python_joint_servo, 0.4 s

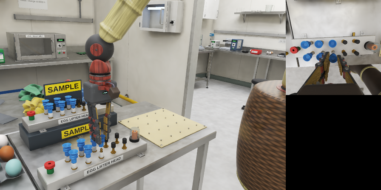R joints -51 36 33 75 0 36 47, 426 499 969, -1 0 -100, 7 -100 0, 24. Torso joints 411. Base. Camera -159 793 1319, 75 -59 -31, -60 -80 5
arm.servo_j([-0.897, 0.637, 0.569, 1.312, 0.007, 0.624, 0.820])
arm.gripper.move(0.024)
torso.move(0.411)
base.move(0.000, 0.000, 0.000)

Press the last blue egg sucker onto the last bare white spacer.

arm.servo_j([-0.899, 0.665, 0.576, 1.297, 0.008, 0.605, 0.822])
arm.gripper.move(0.000)
